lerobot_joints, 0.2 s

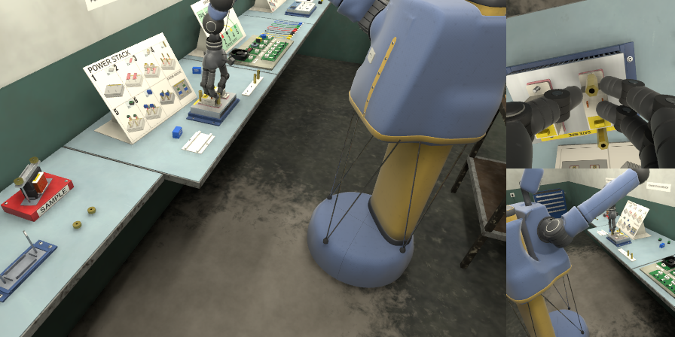R joints 121 27 -119 106 -69 22 117, 742 -103 928, -1 0 -100, 65 76 0, 16, tips 0 -20 177, 15 19 178, -15 18 178. Torso joints 560. Base. Camera 751 1184 1579, -10 -77 -63, -99 11 3
{"j1.pos": 120.6, "j2.pos": 26.6, "j3.pos": -119.1, "j4.pos": 106.5, "j5.pos": -68.7, "j6.pos": 22.0, "j7.pos": 117.3, "grip.pos": 11, "thumb_x.pos": 0.0, "thumb_y.pos": -20.4, "thumb_z.pos": 176.8, "index_x.pos": 15.2, "index_y.pos": 19.3, "index_z.pos": 177.8, "middle_x.pos": -15.2, "middle_y.pos": 17.6, "middle_z.pos": 177.6, "t1.pos": 560.5, "forward.pos": 0.0, "left.pos": 0.0, "turn_left.pos": 0.0}

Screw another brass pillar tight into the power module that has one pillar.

{"j1.pos": 121.4, "j2.pos": 26.0, "j3.pos": -120.3, "j4.pos": 106.2, "j5.pos": -67.5, "j6.pos": 22.7, "j7.pos": 93.5, "grip.pos": 11, "thumb_x.pos": 0.0, "thumb_y.pos": -20.1, "thumb_z.pos": 176.7, "index_x.pos": 15.2, "index_y.pos": 19.4, "index_z.pos": 177.8, "middle_x.pos": -15.2, "middle_y.pos": 17.9, "middle_z.pos": 177.9, "t1.pos": 559.8, "forward.pos": 0.1, "left.pos": -0.2, "turn_left.pos": 0.0}
